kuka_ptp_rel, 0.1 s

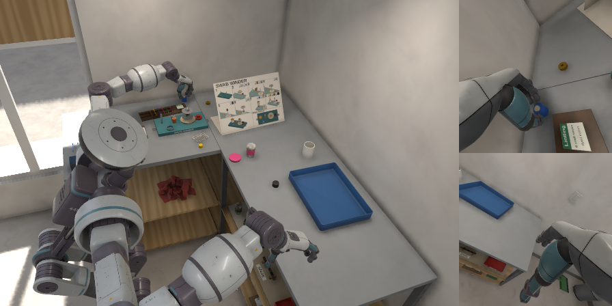R joints 36 109 19 108 99 -67 26, 661 -495 315, 0 0 -100, 100 0 0, 119, tips 21 -14 152, 30 130 154, 6 130 155. L joints 123 95 -88 72 78 -54 8, 581 962 47, -7 11 -99, -87 -50 1, 36, tips 21 -30 154, 34 -86 155, 9 -87 154. Torso joints 270. Base. Camera 239 -1111 1387, 23 72 -66, 96 -27 4

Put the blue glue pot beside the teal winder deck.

L: PTP_REL {A1 -0.47, A2 -0.05, A3 -0.32, A4 -0.04, A5 0.17, A6 0.71, A7 0.20}
L: GRIP(36.5)
